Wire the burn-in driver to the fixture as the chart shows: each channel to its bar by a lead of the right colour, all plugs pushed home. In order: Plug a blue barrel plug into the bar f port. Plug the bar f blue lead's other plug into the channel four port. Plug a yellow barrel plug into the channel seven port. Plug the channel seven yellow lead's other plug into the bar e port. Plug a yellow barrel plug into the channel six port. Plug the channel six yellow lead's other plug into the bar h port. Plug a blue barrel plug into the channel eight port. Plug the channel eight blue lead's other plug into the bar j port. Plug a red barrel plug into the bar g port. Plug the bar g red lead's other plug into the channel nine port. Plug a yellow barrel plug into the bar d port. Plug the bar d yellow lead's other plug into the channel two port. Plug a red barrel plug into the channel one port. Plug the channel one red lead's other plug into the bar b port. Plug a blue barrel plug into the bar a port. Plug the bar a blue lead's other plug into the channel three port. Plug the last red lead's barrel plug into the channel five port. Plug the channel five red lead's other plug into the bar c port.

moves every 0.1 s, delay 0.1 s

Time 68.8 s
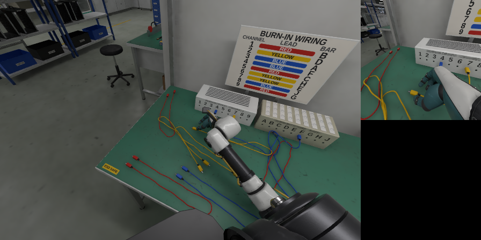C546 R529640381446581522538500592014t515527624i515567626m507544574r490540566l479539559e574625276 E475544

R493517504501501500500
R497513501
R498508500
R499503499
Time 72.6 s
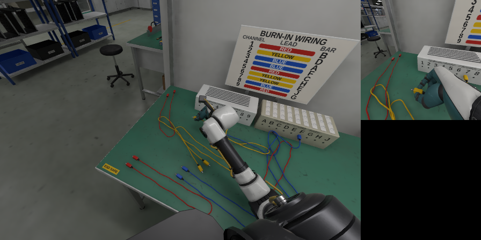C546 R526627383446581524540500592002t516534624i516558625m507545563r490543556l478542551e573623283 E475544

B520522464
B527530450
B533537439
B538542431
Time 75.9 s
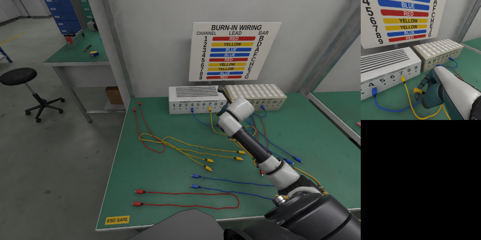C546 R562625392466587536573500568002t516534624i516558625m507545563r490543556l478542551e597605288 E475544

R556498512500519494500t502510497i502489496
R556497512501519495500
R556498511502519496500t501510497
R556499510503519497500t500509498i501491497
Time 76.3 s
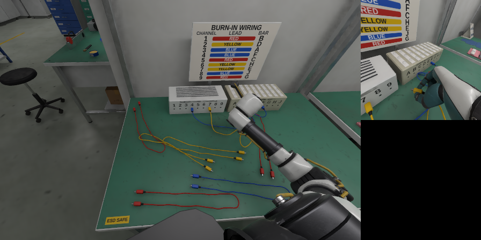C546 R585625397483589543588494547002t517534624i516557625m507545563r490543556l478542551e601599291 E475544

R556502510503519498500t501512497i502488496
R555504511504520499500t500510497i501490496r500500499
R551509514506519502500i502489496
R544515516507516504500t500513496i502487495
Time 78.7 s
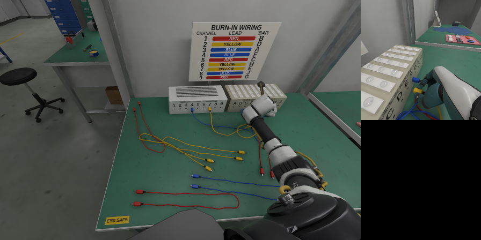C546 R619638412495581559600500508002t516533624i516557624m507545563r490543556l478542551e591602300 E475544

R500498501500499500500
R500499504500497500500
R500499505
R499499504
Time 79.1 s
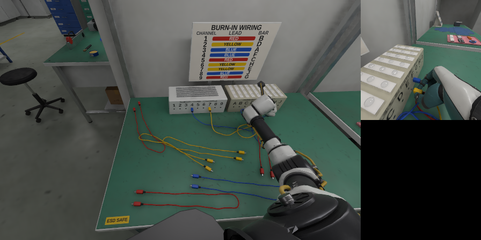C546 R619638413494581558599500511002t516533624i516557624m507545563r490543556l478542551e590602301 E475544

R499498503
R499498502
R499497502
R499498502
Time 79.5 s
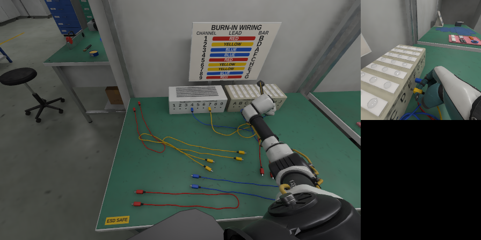C546 R619638415494581558599500511002t516533624i516557624m507545563r490543556l478542551e588602302 E475544

R499497502
R499497502
Rt501511497i502490497
Rt502514496i502488496
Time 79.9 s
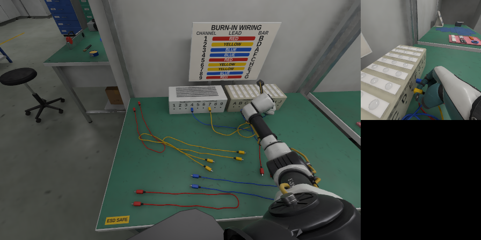C546 R619638416494581558599500511002t515534624i516557624m507545563r490543556l478542551e587602304 E475544

Rt502516495i502485494
Rt503518494i503482493
Rt503520492i504480491
R499498501500502500500t504526489i505474487
R498498502500505500500t504527488i505474486
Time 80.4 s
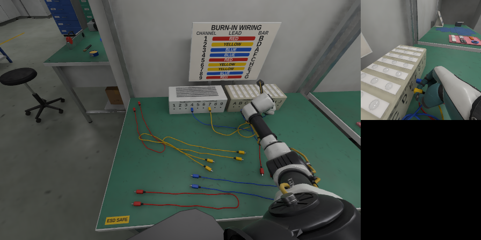C546 R619638416494581558599500511001t515535624i516557624m507545563r490543556l478542551e587602304 E475544

R496498503500507500500t504528488i505473486
R496498504500506500500i505473486
R496498504500505500500
R497499505
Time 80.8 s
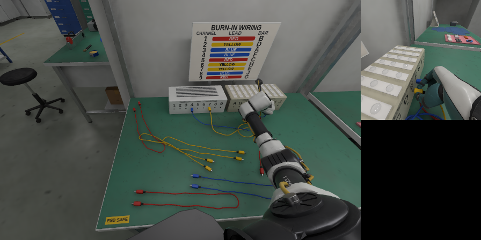C546 R619638417498581558600500503000t513535623i517557624m507545563r490543556l478542551e582602308 E475544

R497499505501502500500t507527488
R497499506
hold
Rt509527488
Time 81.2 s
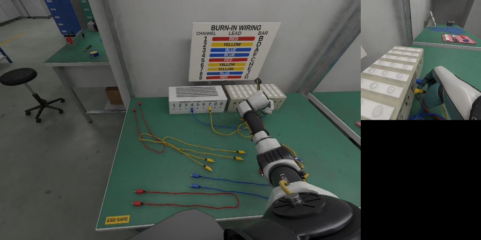C546 R619637418500581558600500500000t512536623i516557624m507545563r490543556l478542551e580602310 E475544

R498499504501498500500
R499499502501494500500
R499499500500492500500t510527488
R499499499500492501500
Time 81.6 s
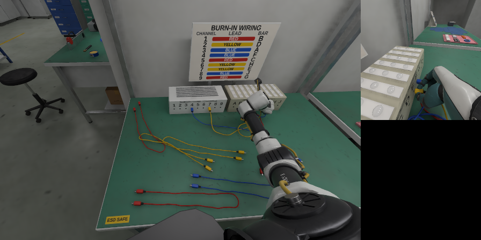C546 R619637417498581558600500504000t513535623i516557624m507545563r490543556l478542551e583602307 E475544

R499499500501494501500
hold
hold
R498498501
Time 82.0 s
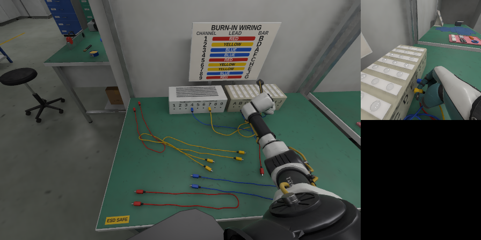C546 R619638416493581558599500511001t515535624i516556624m507545563r490543556l478542551e586602305 E475544

hold
R498498501500500500500
R497498501500503500500
R496498502500506500500
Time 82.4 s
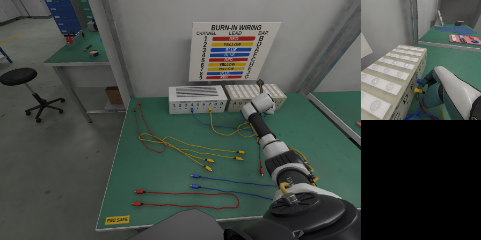C546 R619638416494581558599500510001t515535624i516556624m507545563r490543556l478542551e585602305 E475544

R496498503500507500500
R496498504500506500500
R497499505t508528488
R497499506501502500500
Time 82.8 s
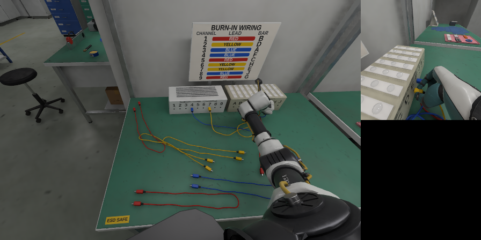C546 R618637417499581558600500502000t515535624i516556624m507545563r490543556l478542551e581602309 E475544

R497499507501501500500
R498499507i505474487
hold
hold
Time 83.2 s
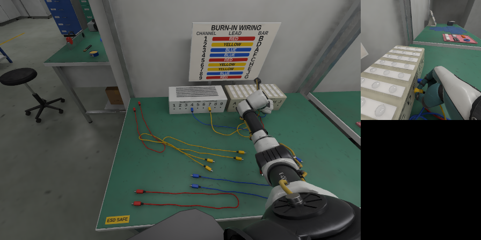C546 R618638418500581558600500500000t514535624i516556624m507545563r490543556l478542551e580602310 E475544

R499498502501497500500
R500498500501493500500
R501498499501492500500
R500498498501493500500
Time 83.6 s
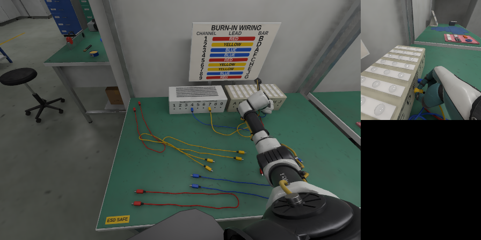C546 R619638418496581558600500506001t516535624i516556624m507545563r490543556l478542551e583602307 E475544

R499498498500496500500
R499498499500498500500
hold
hold
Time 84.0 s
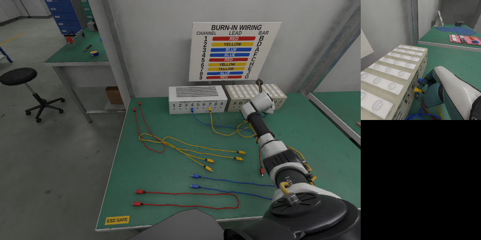C546 R618638417494581558599500511001t517535624i516556624m507545563r490543556l478542551e585602305 E475544

Rt505522492i504480491
Rt501508498i501493498
Rt500499500i500501500
Rt500497500i500503500
Rt501497500i500503500
hold
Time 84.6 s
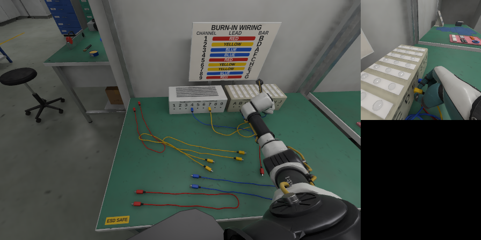C546 R618638417493581558599500511006t517532624i516560625m507545563r490543556l478542551e585602305 E475544

hold
Rt499498500i500502500m500499505r500498504l501498503
Rt498499500i499503500m500499504r500499504l500499503
Rt498499500m499499508r500498507l501498505
R500497498i499502501l500499503
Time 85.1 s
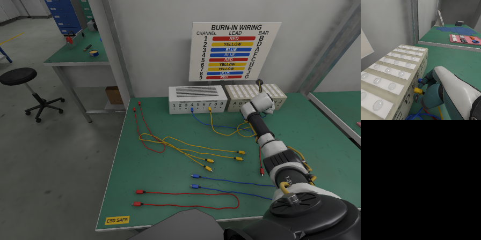C546 R618638417493581558599500511008t516530624i516562625m507544567r490541559l478541554e585602305 E475544

R500498497r500499504l500500503
Rm500500502l500500502
hold
hold
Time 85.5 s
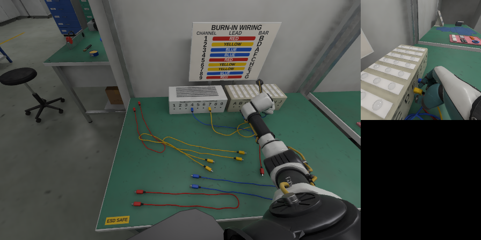C546 R618638417493581558599500511008t516530624i515563626m506543572r490540564l478540558e586602305 E475544

R500491495500501497500t500497500i500504500m500501501r500500501l500499501
R499485491499501494500m500501502
R497478484498501490500r500500501l500500501
R493476478495499485500i500501500l501500501
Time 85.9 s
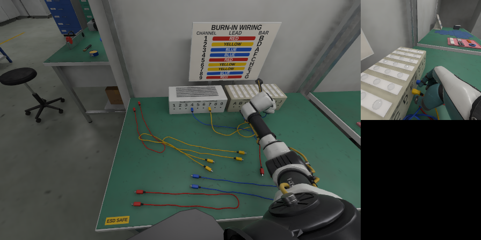C546 R618634414500582557599493510013t515527624i515567626m506544574r490540565l478539559e588602302 E475544

R485477470491496479500r500500501
R477480464487493475500i500499500
R471485460485491475500
R468490459484490477500
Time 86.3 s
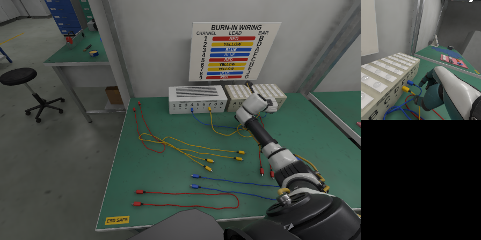C546 R612626401522586546592466521013t516527624i515566626m506544574r490540566l479539559e593605294 E475544

R466494458483489479500
R464497456482488481500
R463498455481488484500
R462500454481488486500
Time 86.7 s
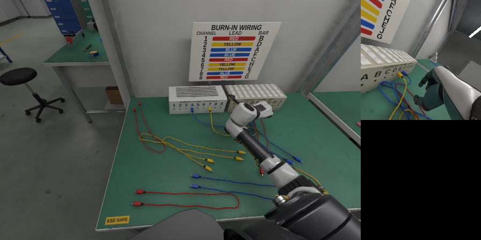C546 R599625383539587531575451543013t516527624i515566626m506544574r490540566l479539559e593610284 E475544

R463501454481488489500
R464502452480488490500
R465503452479487492500
R466504453479486494500
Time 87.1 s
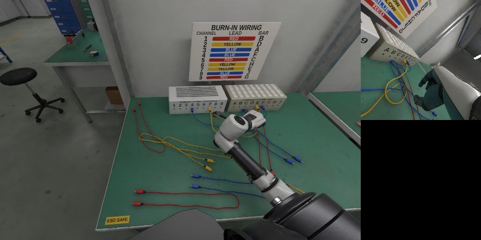C546 R586626364548586516559455567013t516527624i515566626m506544574r490540566l479539559e588618274 E475544

R467505454478485495500
R469506455476483496500
R471508461476482496500
R475511467476481496500
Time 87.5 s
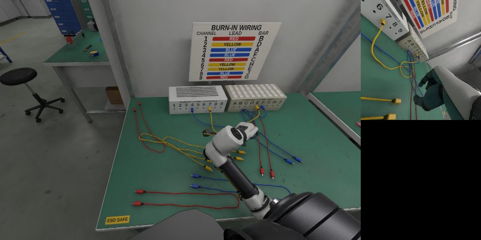C546 R575628347552586501539475589013t516527624i515566626m506544574r490540566l479539559e578625263 E475544

R480513477479482495500
R487513486482484495500
R493512494487489496500
R497510498492493498500
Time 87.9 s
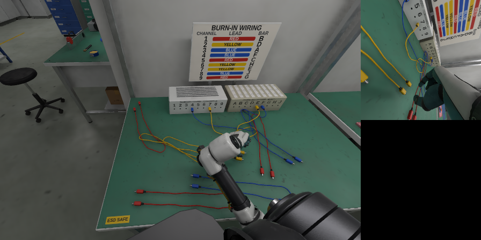C546 R570633340558581492518497598013t516527624i515566626m506544574r490540566l479539559e571629257 E475544

R498506500496497499500
hold
hold
R499498500
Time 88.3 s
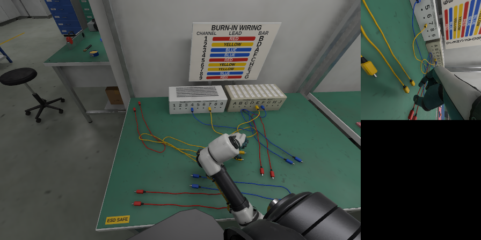C546 R570635340559580490516500599013t516527624i515566626m506544574r490540566l479539559e570629257 E475544

hold
hold
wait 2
R498499501
hold
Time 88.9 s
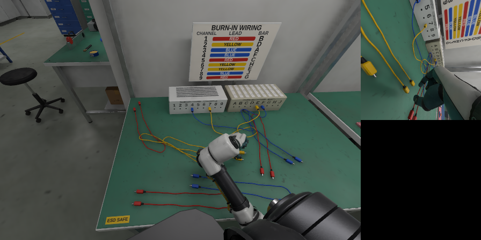C546 R570635340559580490516500599013t516527624i515566626m506544574r490540566l479539559e570629257 E475544

hold
R499499500
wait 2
R501505499i500501500
R503512499500501500500
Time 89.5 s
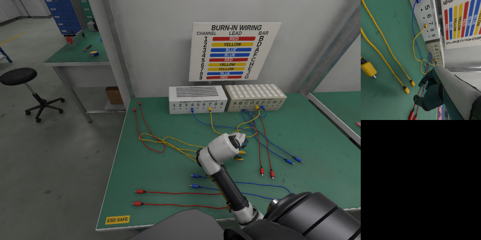C546 R570636340559580491516500599013t516527624i515566626m506544574r490540566l479539559e570629257 E475544

R504518499500503500500
R504520499500503500500
R502519499
R501516499
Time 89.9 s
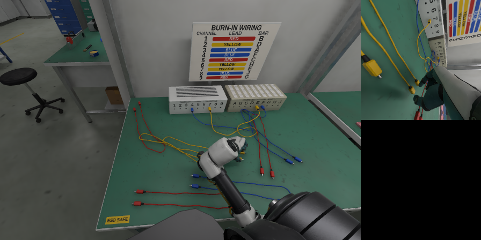C546 R572644340559580488519500598014t516527624i516567626m506544574r490540566l479539559e572628254 E475544

R500511500
R499507500
R499503500
hold
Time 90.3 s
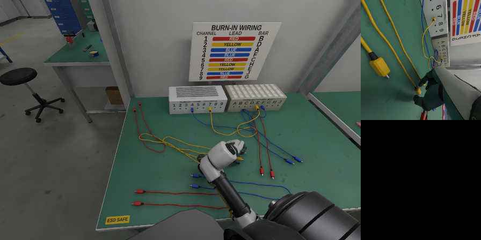C546 R572647340559580489519500598014t515527624i516567626m506544574r490540566l479539559e572628252 E475544

hold
Rt500502499i500497499
Rt500507499i500493498m500500498r500500498l500500499
Rt500506499m500500497r500500497l500500497
Rt500505499i500495499m500500497
Rt499498501i499502501m500500502r500500502l500500502
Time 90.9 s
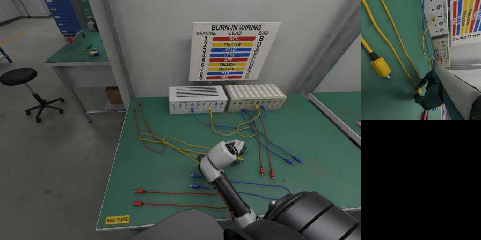C546 R572648340559580489519500598005t516532623i516561624m506544572r490540564l479539557e572628252 E475544

Rt500499501i500501501r500500502l500500502
Rt500504499i500496499m500500499r500501499l500501500
Rt500499501i500501501m500500501r500500501l500500501
Rt500503501i500499501
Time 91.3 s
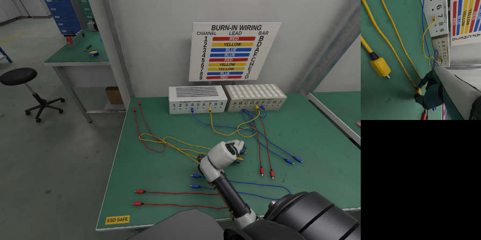C546 R572647340559580489519500598004t515533624i516560624m507544572r490540564l479539558e572628252 E475544

Rt500501500
Rt501509498i501492498m500500498r500501498l500500498
Rt500509497i501491497m500500497r500500497l501500497
Rt500506498i501494498m500500497
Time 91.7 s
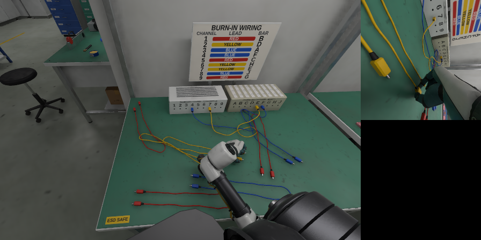C546 R572647340559580489519500598001t515535624i516559625m507544572r491540564l479539558e572628252 E475544

Rt500506499m500500497r500500497l501501497
Rm500500497
Ri501494498m500500497r499500497l500500498
Rt501507498m500500497r499500497l500500498
